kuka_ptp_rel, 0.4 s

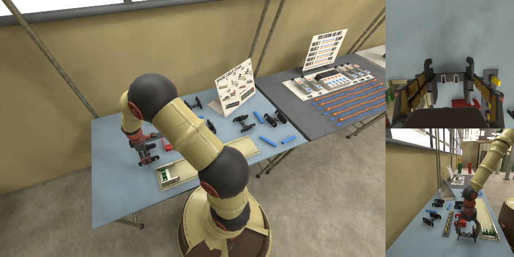R joints -14 17 37 94 0 32 -61, 548 130 886, 0 0 -100, 97 -25 0, 109. Torso joints 249. Base. Camera 40 151 1731, 47 -35 -81, -59 -81 1

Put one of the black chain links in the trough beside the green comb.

PTP_REL {A1 3.50, A2 -12.74, A3 1.76, A4 12.88, A5 0.10, A6 -1.69, A7 -4.18}
GRIP(100.9)
